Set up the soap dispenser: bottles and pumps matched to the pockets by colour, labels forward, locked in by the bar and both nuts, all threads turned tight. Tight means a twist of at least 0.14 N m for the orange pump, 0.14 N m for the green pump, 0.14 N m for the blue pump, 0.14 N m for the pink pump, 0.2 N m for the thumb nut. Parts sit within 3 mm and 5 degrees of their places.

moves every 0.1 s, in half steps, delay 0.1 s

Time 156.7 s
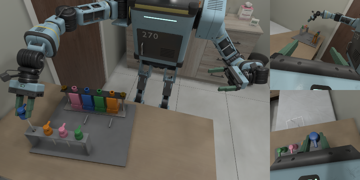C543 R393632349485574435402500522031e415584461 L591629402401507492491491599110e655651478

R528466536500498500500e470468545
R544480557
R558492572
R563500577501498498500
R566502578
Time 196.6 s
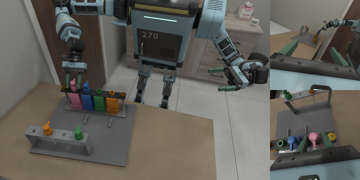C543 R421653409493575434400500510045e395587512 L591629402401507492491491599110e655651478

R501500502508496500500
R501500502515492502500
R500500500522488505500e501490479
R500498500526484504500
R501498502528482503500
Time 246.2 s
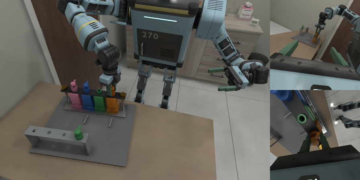C543 R471654404500600499546501589031e426565455 L591629402401507492491491599110e655651478

hold
hold
hold
hold
hold
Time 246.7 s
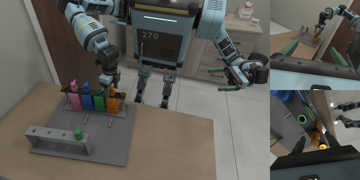C543 R471654404500600499546501589068e425565455 L591629402401507492491491599110e655651478

R500500500500496500500
R500500500500472500500
R500500500500446500500
R500502500500420500500e494510502
R500502500500402500500
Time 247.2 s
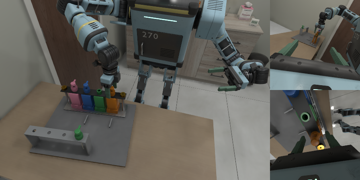C543 R471654404500600499526501597068e425566456 L591629402401507492491491599110e655651478

R500500500500394500500
R500500500500392500500e496508501
R502500499500392500500
R502500499501394502500
R500500500501392502500
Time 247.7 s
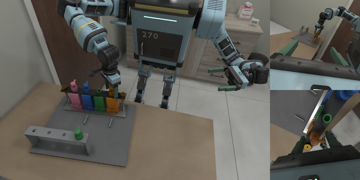C543 R471654404500600499434501575068e423569456 L591629402401507492491491599110e655651478

R500500500500392500500
R501502504502392499500e496508501
R503504510504390501500
R503498503500392500500
R503500503502392499500
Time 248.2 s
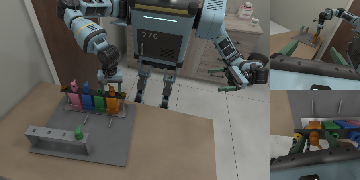C543 R471655403499600499401499483067e422572456 L590629402401507492491491599110e655651478

R500500500502392499500e498506501
R499500498500392500500
R500500500500394500500
R500502500500392500500e498506501
R500500500500392500500
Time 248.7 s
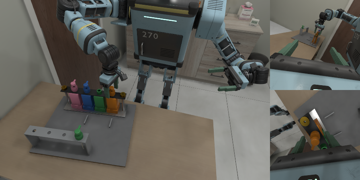C543 R471655404500600499463499407068e421575457 L591629402401507492491491599110e655651478

R500498500501392502500
R498500501501394502500
R500500500500392500500e498504501
R500502500502392499500
R500500500502392499500
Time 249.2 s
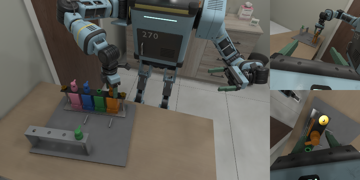C543 R471654404499600499559499419068e420576457 L591629402401507492491491599110e655651478

R500500500500394500500
R500500500500392500500e500502500
R503502503502390501500
R502500501501396502500
R504500501502410499500
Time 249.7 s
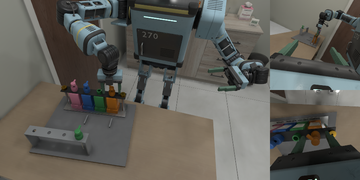C543 R471654404499600499600501508067e419578457 L590629402401507492491491599110e655651478

R500500500500430500500e500500500
R498500501500462500500
R500500500500488500500
R500500500500498500500
R500500500500500500460
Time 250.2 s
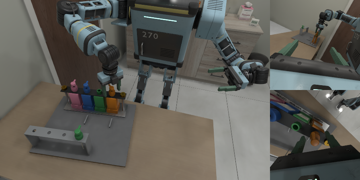C543 R471655404499600499582501557068e419578457 L591629402401507492491491599110e655651478

R500500500500500500460
R500500500500500500460
R500500500500500500471
hold
hold
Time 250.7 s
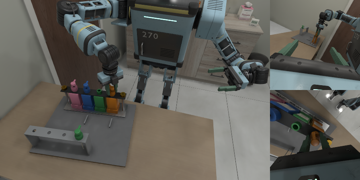C543 R471655404499600499582501558031e419578457 L591629402401507492491491599110e655651478

hold
hold
R500500500500520500500
R500500500500542500500
R500500500500558500500
R500500500500568500500
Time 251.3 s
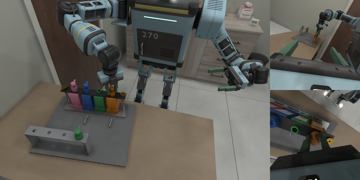C543 R471655404500600499592501539031e419579457 L591629402401507492491491599110e655651478

R500500500500562500500e502492499
R500500500500550500500
R500500500500538500500
R500500500498528501500
R500500500498522501500
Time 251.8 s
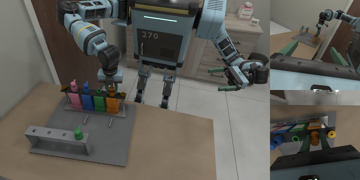C543 R471655404500600499600500493031e420578457 L591629402401507492491491599110e655651478

R500500500500520500500
R500500500500514500500
hold
hold
R500500500500502500514
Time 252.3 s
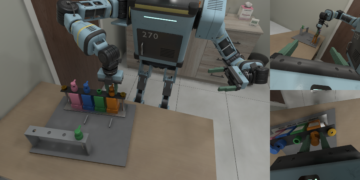C543 R471655404500600499598500482031e420578457 L591629402401507492491491599110e655651478

hold
hold
hold
R500498500
R500490500
R500480500
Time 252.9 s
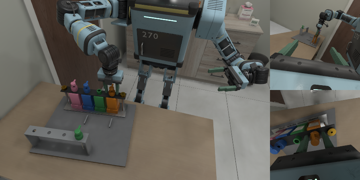C543 R471654404499600499598500481045e420578457 L591629402401507492491491599110e655651478

R500464500
R500452500
R500460500
R500474500502504499500
R500488500502524499500e502486501
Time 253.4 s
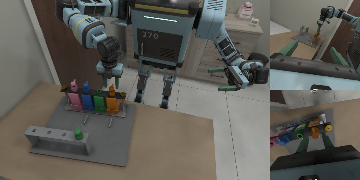C543 R471645404500600499598500481045e419573459 L591629402401507492491491599110e655651478

R500496500500548500500e502486501
R500500500498572501500
R500500500500588500500
R500500500500596500500
R500500500500596500500e504484501
